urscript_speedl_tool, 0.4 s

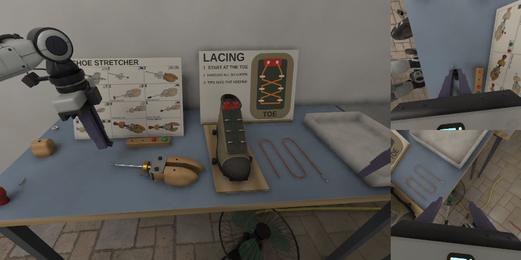R 375 283 202, 13 94 32, 53 20 -82, 84. L -268 322 392, 9 100 2, -17 -1 99, 15. Base. Head 4 36. Camera 427, 0 58 81, 100 0 0

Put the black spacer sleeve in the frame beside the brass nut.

speedl(in_tool([0.000, 0.000, 0.000, 0.00, 0.00, 0.00]), a=5) # right
rq_move(88) # right
speedl(in_tool([-0.006, -0.028, 0.045, 0.05, 0.16, 0.53]), a=5) # left
rq_move(255) # left
set_base([0.000, 0.000, 0.000])
set_head([0.00, 0.00])
